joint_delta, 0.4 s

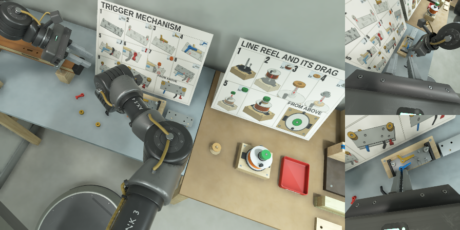R joints 77 -8 -97 71 -71 -34 -23, 572 72 63, 42 6 -91, 15 -99 0, 4. L joints 46 51 -32 119 -70 -10 -99, 539 222 227, 44 -62 -65, -82 -57 0, 26. Torso joints 831. Base. Camera 309 -231 843, 37 18 -91, 61 -79 9

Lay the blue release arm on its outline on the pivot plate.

R493500495495511497492496 B500500500
